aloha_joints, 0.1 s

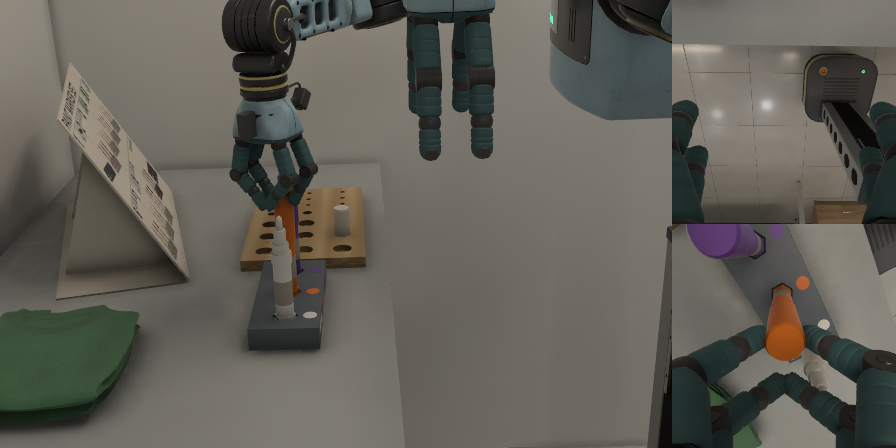R joints 74 20 -81 88 -104 92 96, 473 -35 173, -2 1 -100, -87 49 2, 18, tips 19 -17 130, 19 18 131, -19 5 127, -19 -5 127. L joints 114 97 -82 132 -70 115 -51, 293 361 377, 0 0 -100, 0 -100 0, 112, tips 19 66 131, 19 -66 131, -19 -66 131, -19 66 131. Torso joints 791. Base. Camera 362 1048 560, 3 -93 -37, -100 -2 -4
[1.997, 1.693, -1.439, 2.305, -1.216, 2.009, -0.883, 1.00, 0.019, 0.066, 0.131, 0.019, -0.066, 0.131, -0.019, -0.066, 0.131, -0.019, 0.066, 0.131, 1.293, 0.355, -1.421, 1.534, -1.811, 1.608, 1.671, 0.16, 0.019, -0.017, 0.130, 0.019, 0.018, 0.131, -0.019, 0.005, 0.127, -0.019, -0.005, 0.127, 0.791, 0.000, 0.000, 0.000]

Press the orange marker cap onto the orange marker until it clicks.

[1.997, 1.693, -1.439, 2.305, -1.216, 2.009, -0.883, 1.00, 0.019, 0.066, 0.131, 0.019, -0.066, 0.131, -0.019, -0.066, 0.131, -0.019, 0.066, 0.131, 1.287, 0.354, -1.427, 1.530, -1.818, 1.601, 1.669, 0.03, 0.019, 0.014, 0.112, 0.019, -0.028, 0.096, -0.019, -0.026, 0.101, -0.019, 0.026, 0.101, 0.791, 0.000, 0.000, 0.000]
